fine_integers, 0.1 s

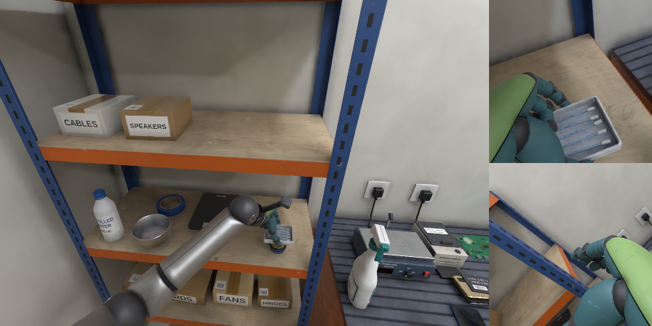R 423 -116 571, 31 93 -18, 94 -33 -10, 96, tips 15 -12 123, 21 106 124, 4 106 125, -13 107 122, -28 104 102. L 667 192 72, 14 -40 -91, -94 -34 0, 44, tips 15 -6 124, 15 -86 125, 6 -44 68, -10 -40 60, -21 -39 54. Camera 131 41 630, 78 39 -49, 45 -89 0
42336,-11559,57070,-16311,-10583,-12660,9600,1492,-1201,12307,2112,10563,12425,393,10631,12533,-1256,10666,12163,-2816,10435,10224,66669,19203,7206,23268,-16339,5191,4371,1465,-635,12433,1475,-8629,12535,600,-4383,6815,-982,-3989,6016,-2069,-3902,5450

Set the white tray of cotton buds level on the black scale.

42319,-11548,57075,-16306,-10586,-12658,9600,1492,-1200,12307,2112,10562,12425,393,10631,12533,-1256,10666,12164,-2815,10434,10224,66668,19203,8006,23267,-16338,5187,2874,1507,-1969,12411,1568,-7372,12495,600,-4383,6515,-982,-4089,5716,-2069,-4003,5250
